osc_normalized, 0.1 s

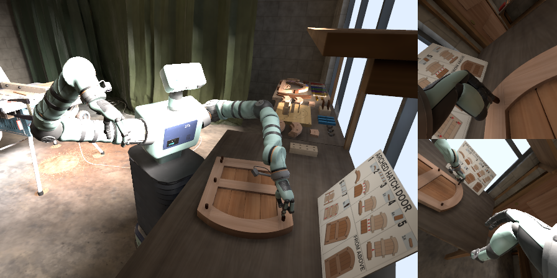R 400 -386 346, 0 0 -100, 96 29 0, 59, tips 12 3 104, 18 75 105, 3 75 105. L 723 27 58, 13 -6 -99, -92 38 -14, 0, tips 17 -37 67, 15 -39 104, 5 -36 62. Base. Camera 1035 -587 641, -68 59 -43, 65 76 1

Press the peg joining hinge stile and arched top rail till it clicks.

[0.004, 0.000, -0.002, 0.000, 0.000, 0.000, -0.44, 0.000, 0.000, 0.000, 0.000, 0.000, 0.000, 0.000, 0.000, 0.000, -0.010, 0.018, 0.067, 0.003, -0.011, -0.011, 1.00, 0.000, 0.000, 0.000, 0.000, 0.000, 0.000, 0.000, 0.000, 0.000, 0.000, 0.000, 0.000]
